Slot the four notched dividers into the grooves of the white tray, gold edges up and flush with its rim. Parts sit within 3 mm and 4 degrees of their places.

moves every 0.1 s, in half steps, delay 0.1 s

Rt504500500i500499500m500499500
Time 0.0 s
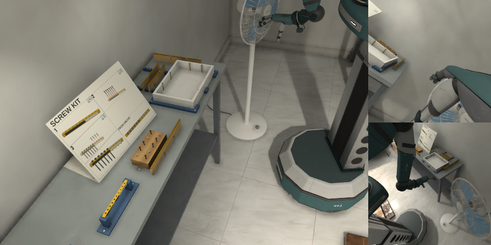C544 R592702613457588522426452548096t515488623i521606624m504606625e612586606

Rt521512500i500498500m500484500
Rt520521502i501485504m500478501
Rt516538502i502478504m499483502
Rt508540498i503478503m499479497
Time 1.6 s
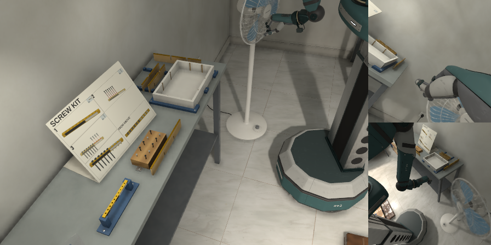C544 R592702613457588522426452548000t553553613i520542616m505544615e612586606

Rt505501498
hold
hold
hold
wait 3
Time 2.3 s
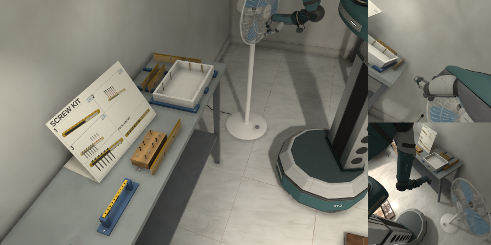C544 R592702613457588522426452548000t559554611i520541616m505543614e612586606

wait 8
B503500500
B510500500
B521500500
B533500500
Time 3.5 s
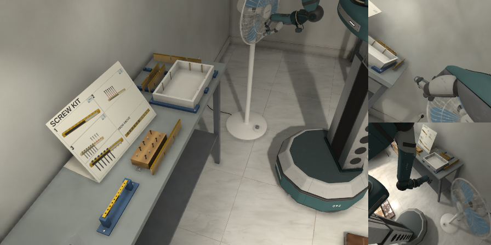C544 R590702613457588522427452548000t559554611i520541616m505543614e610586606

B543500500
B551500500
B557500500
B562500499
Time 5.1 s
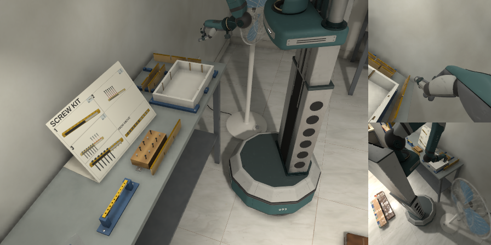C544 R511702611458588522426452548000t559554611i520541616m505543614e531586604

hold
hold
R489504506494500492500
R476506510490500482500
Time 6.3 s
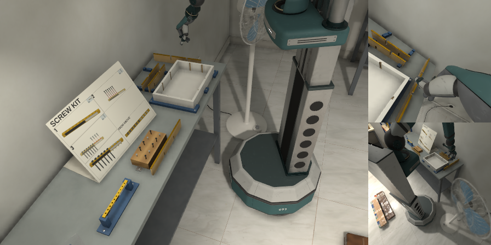C544 R487710621525595483419530550000t559554611i520541616m505543614e537572598

R438546526474498452500
R462554516484498470500
R483558506493500487500
R496546501
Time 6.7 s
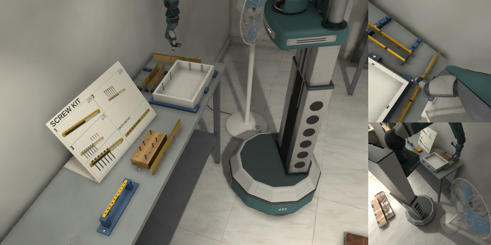C544 R477721625551580469431560541000t559554611i520541616m505543614e527595603

R499528501
R499514501
hold
hold
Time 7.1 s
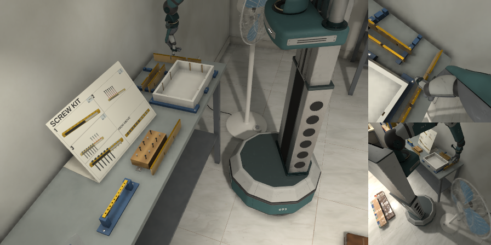C544 R477726625552580469432560541000t559554611i520541616m505543614e525603604

hold
hold
R504508504500498500500
R509520506
R509532506
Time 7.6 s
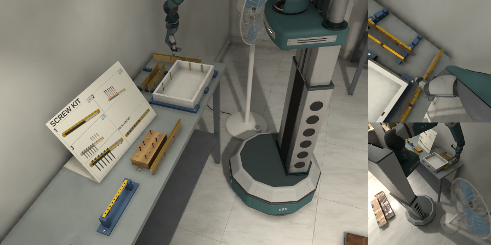C544 R477727625552580469432560541000t559554611i520541616m505543614e525603604

R504536504
R501534501
R500528500
R500518500
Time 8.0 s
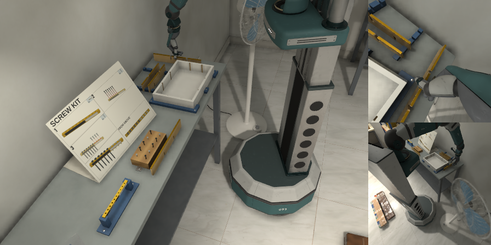C544 R478733626552580469432560541000t559554611i520541616m505543614e524609605

R500510500
hold
hold
R500500500
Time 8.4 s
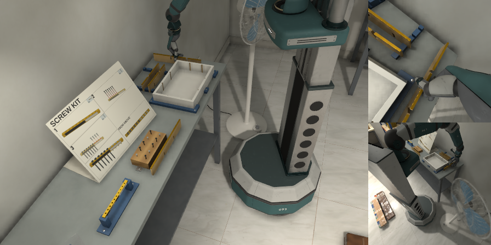C544 R478737626552580469432560541000t559554611i520541616m505543614e524611605

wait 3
Rt487507500
hold
Rt488506500
Rt491503500
Rt491501501
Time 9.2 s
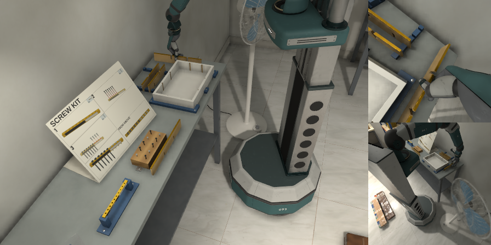C544 R478737626552580469432560541000t546560611i520541616m505543614e524611605

Rt489500503
Rt489498504
Rt489499503i500499499
Rt489499504
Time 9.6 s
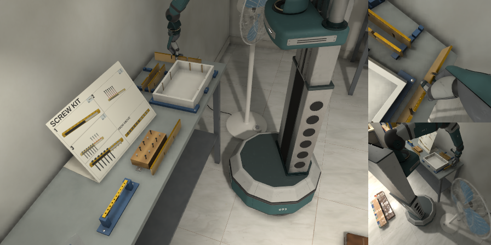C544 R478737626552580469431560541000t541560613i520542616m505543614e524611605

Rt490498504i500498498
Rt491498504i500499499
hold
R501500499
R501486499
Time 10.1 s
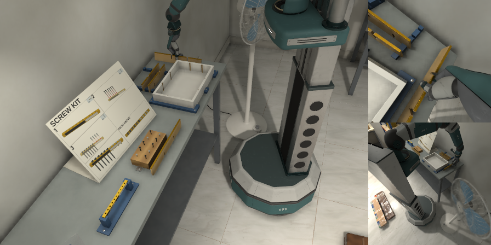C544 R478737626552580469432560541000t541558615i520542616m505543614e524611605

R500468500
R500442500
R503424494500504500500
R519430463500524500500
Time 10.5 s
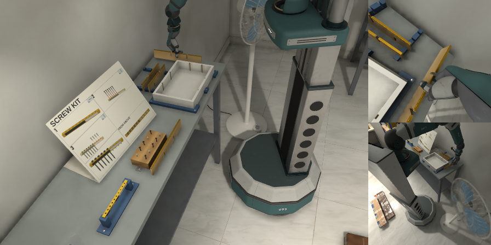C544 R478730626552580469431560541000t541558615i520543617m505543614e525605605

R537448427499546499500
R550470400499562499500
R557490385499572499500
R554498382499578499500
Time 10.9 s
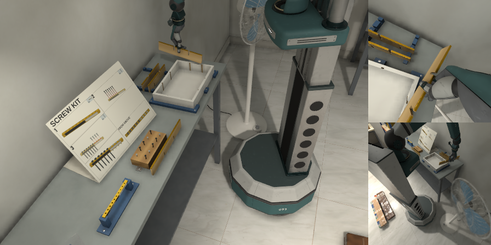C544 R485718612540580455447560560000t540557616i520543617m505543614e528587598

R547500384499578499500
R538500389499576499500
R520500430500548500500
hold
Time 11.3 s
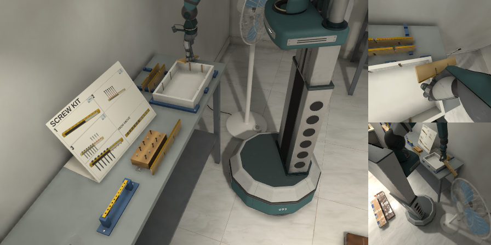C544 R494718586509580441488560579000t534557617i520542616m505543614e528577585

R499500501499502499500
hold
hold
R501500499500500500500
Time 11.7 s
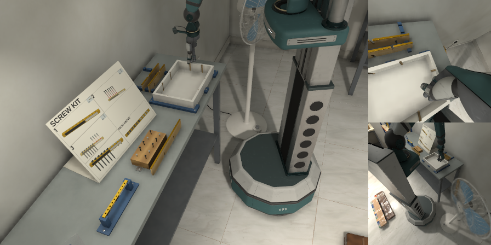C544 R494718583505580440494560580000t534557617i520542616m505543614e528576583

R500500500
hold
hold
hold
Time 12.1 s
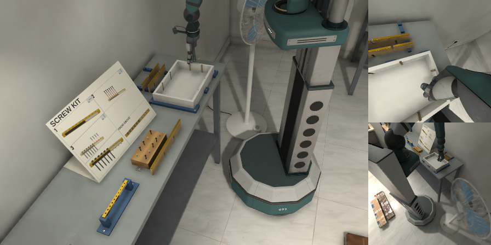C544 R494718583505580440494560580000t534557617i520542616m505543614e528576583

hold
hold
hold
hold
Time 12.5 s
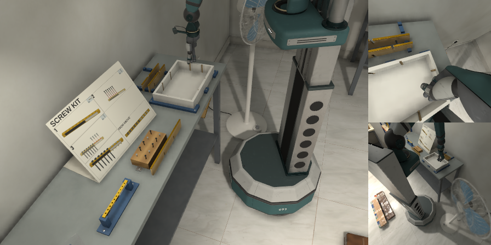C544 R494718583505580440494560580000t534557617i520542616m505543614e528576583

hold
R506498514500506500500
R514498531500512500500
R525496552500520500500
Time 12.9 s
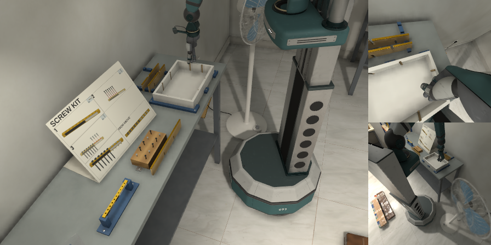C544 R495718584504580440495560580000t534557617i520542616m505543614e528576584

R533496572500528500500
R539496592500536500500
R546494604500542500500
R548494608500544500500
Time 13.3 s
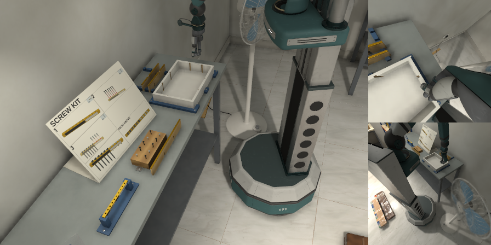C544 R501717599491580440512560579000t534557617i520542616m505543614e533575594

R548494611500544500500
R545494611500544500500
R545494608500542500500
R538494593500536500500
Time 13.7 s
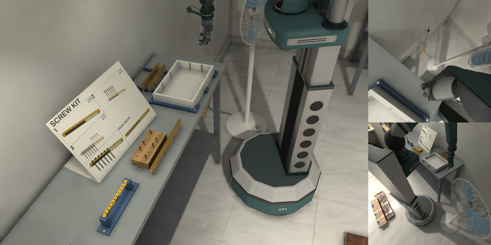C544 R511716623472580447537560571000t534557617i520542616m505543614e543574609

R530494572500528500500
R519496549500520500500
R512498528500512500500
R504500513
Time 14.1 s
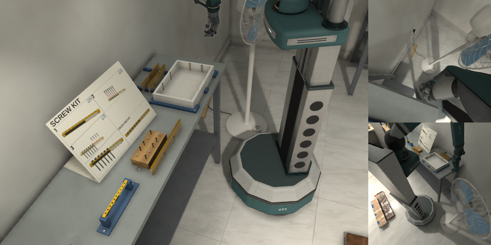C544 R517715640461580454552560561000t534557617i520542616m505543614e550575617

hold
hold
R500500500
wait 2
Rt497498501i500502501
Rt494485507i500517509m500498496
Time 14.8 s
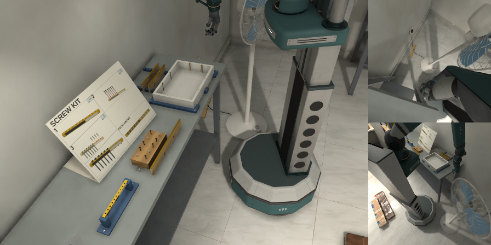C544 R518715642460580455553560560000t534557617i520542616m505543614e550575618

Rt490460510i500540512m501495479
Rt487444508i499555509m501497469
Rt485444500i496546501m501503468
Rt489463495i495528495
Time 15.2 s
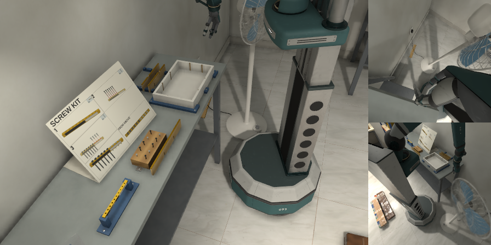C544 R518715642460580455553560560033t524515628i520587628m506538589e550575618

hold
Rt498493498m500501497
hold
hold
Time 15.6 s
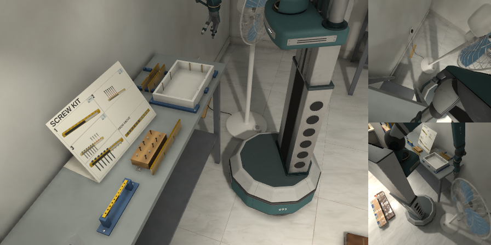C544 R518715642460580455553560560069t515488623i515601625m506543575e550575618

R499498493503492503500t500506501i500498500
R496496482506482506500t500512501i500489500
R494494466510468507500t500514501
R491492455513456510500t500512498
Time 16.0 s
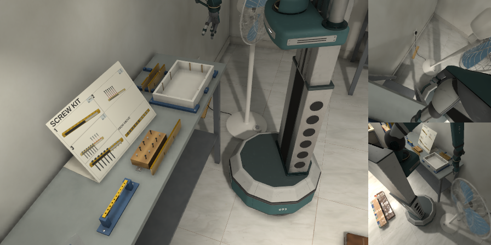C544 R517714639463580453545560566058t515496624i515593627m506543575e550574617

R490492445517444511500t500511492i500492489
R487490436520434511500t500512484i500489483
R487490434523432511500t501512493i500492497m500500499
R485490435526432511500t500500499i500502499
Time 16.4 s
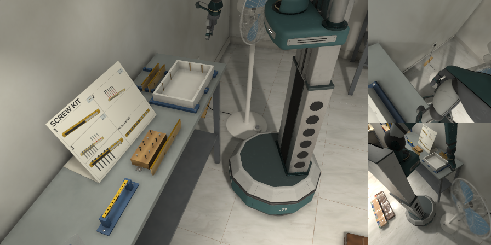C544 R515712627478584451506551586035t516512614i515580614m506543575e548570611

R485492435527434512500t499501496i500500496
R484494437528436511500t499503496i501495495m500500499
R484496439530436512500t499500496i500499495m500500501
R484498439533436512500t500502500i500497499m501500500
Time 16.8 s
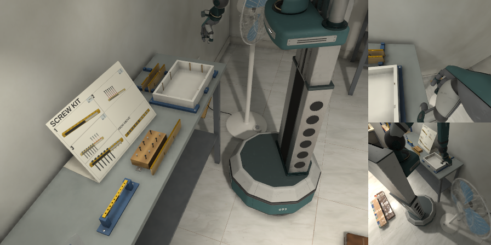C544 R513711614492593463458531586030t515516611i515578612m506543573e545567603

R485500441534438514500t500507500i501492498m500500497
R485500444537440514500t500499500i500500499m500501500
R487500445538442515500t500504499i500497499m500500499
R488502446538446515500t500495497i499506498m500500502
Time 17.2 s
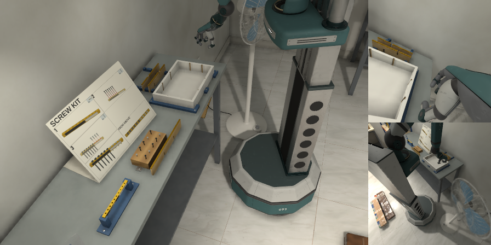C544 R511711604495599487421504561026t515518611i516575610m506544573e539569597

R488502452534454514500t500500499i500500499m500500501
R491500460526466511500t501504499i501496499m500500497
R494500472517478508500t501498499i500502500m500500501
R497502483510486504500t500497499
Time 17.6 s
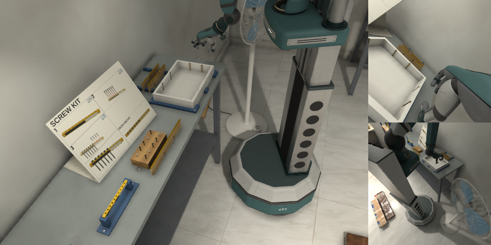C544 R508711596487599508407485533025t515519609i516574609m506544572e531575591

R497502492506494503500
hold
Rt500499500
hold
B499500499
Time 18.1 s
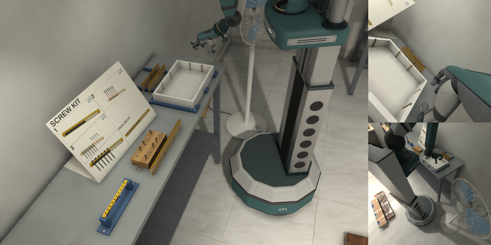C544 R508711594485598511406482528032t515515608i516579609m506543574e529577590

B492500492
B480500479
R504498501 B466501464
R507496501 B454502452
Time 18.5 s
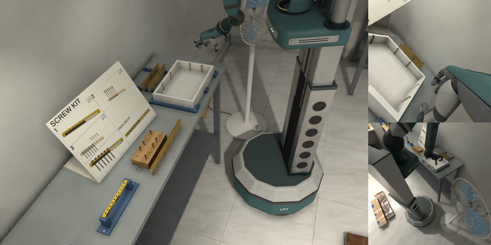C544 R514711598486598511407483532032t516515608i516579609m506543574e534577592

B445503444
R503498500 B441503440
B441503440
B445503444
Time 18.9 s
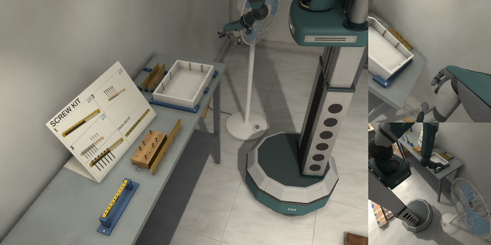C544 R546711614487598514414482548032t516515608i516579609m506543574e562577603

B451502450
B462502462
B475501475
R494502500
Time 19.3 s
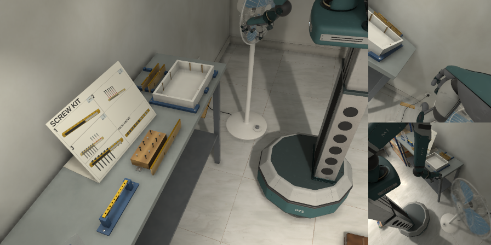C544 R574711622489598515421482559032t516515608i516579609m506543574e590577610

hold
hold
hold
R504498499500500500500
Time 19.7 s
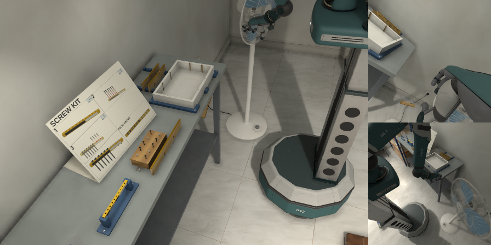C544 R574711622489598515421482559032t516515608i516579609m506543574e593577610

hold
hold
hold
hold
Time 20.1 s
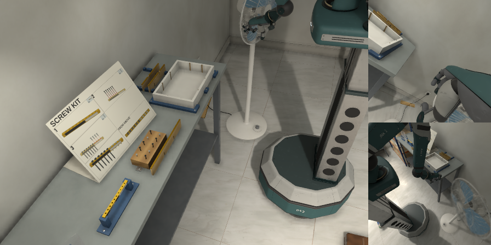C544 R574711621489598515421483559032t516515608i516579609m506543574e593577610

hold
R500504500
R500512500e500512500
R500522500e501522499
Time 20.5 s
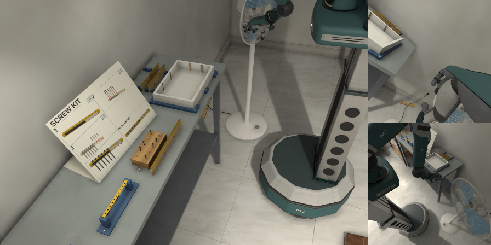C544 R574712622489598515421482559032t516515608i516579609m506543574e593578610

R500530500e501528499
R500536500e500536500
R500544500e499544501
R500550500e496552504
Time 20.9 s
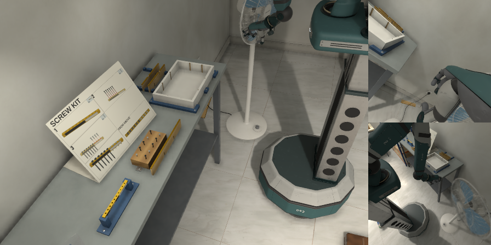C544 R574719622489598515421482559032t516515608i516579609m506543574e593584610

R500548500e496550504
R500542500e499542501
R500538500e501538499
R500540500e501540499
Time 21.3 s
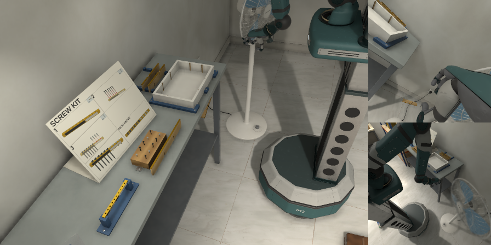C544 R574729622489598515421482559032t516515608i516579609m506543574e592594611

R500542500e500542500
R500542500e500542500
R500542500e500544500
R500540500e500540500
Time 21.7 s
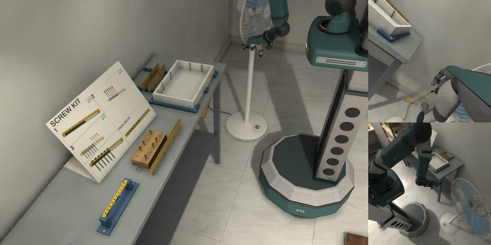C544 R574738622489598515421482559032t516515608i516579609m506543574e592604611

R500538500e500538500
R500538500e500538500
R500538500e500538500
R500538500e500538500
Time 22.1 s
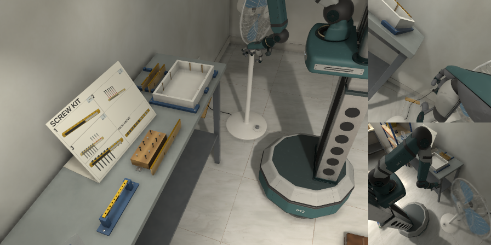C544 R574747622489598515421482559032t516515608i516579609m506543574e592612611

R500538500e501538499
R500540500e501540499
R500542500e500542500
R500542500e499544501
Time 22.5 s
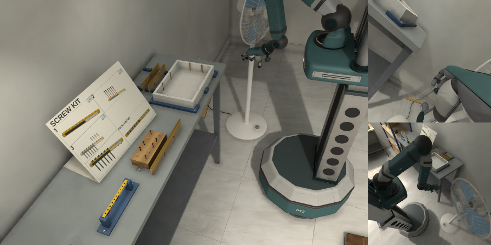C544 R574756622489598515421482559032t516515608i516579609m506543574e592621610

R500540500e500540500
R500540500e500542500
R501538499e501538499
R500540500e500542500
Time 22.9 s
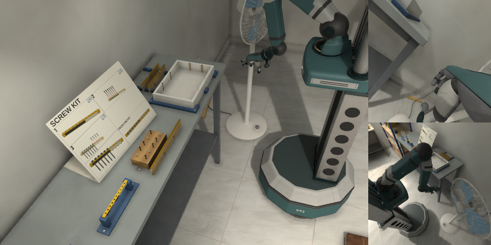C544 R574765622489598515421482559032t516515608i516579609m506543574e592630611

R500540500e500540500
R500540500e500540500
R500540500e500540500
R500540500e500540500
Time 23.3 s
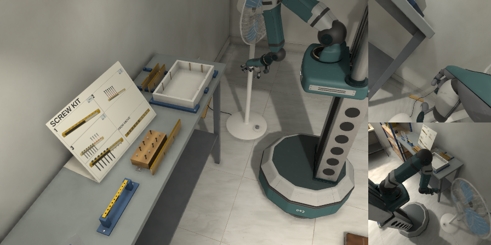C544 R574774622489598515421482559032t516515608i516579609m506543574e592639611

R500536500e503534497
R500528500e507526493
R500518500e504518496
R500510500e501510499
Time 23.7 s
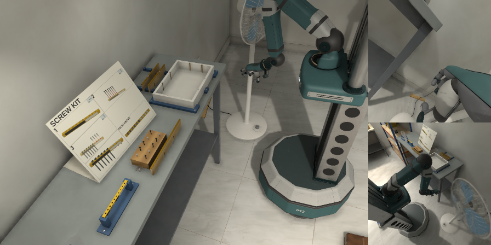C544 R574781622489598515421482559032t516515608i516579609m506543574e593646610

hold
hold
hold
R500502500
R500508500e499508501
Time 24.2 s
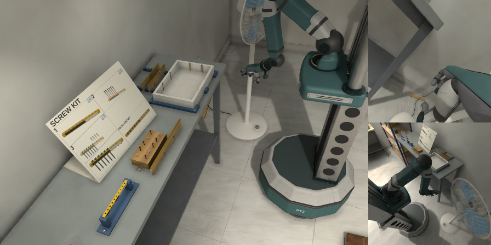C544 R574781622489598515421482559032t516515608i516579609m506543574e593647610

R500518500e500518500
R500526500e500526500
R500534500e500534500
R500540500e499542501
